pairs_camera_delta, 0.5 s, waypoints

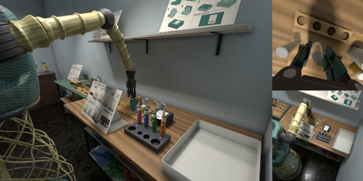R -43 51 1240, 3 95 33, 72 21 -66, 41. Base. Camera 1335, -2 -95 -32

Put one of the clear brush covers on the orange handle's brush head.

position x=+0 y=+1 z=+0 rotation rx=+0.1 ry=+0.0 rz=+0.0 grip=-40 | base forward=+0 left=+0 turn_left=+0.0
